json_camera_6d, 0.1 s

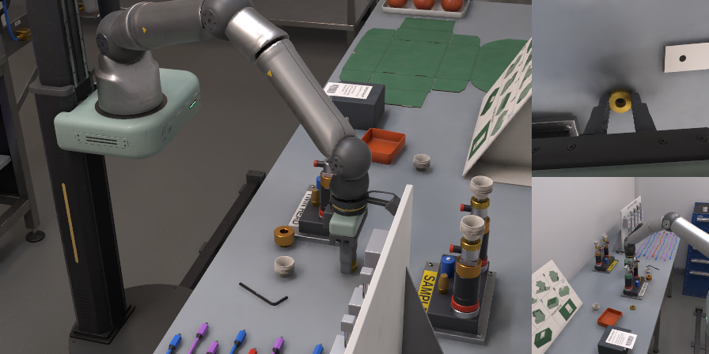R 156 160 1674, 4 87 50, -31 49 -82, 28. Base. Camera 999, -4 -86 -50
{"arm": {"position": [0.156, 0.160, 1.674], "rotation": [0.950, 0.125, -0.286, -0.310, 0.485, -0.817], "gripper": 0.028}, "base": [0.000, 0.000, 0.000]}

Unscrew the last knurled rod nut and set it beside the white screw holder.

{"arm": {"position": [0.156, 0.162, 1.675], "rotation": [0.950, 0.125, -0.286, -0.310, 0.485, -0.818], "gripper": 0.044}, "base": [0.000, 0.000, 0.000]}
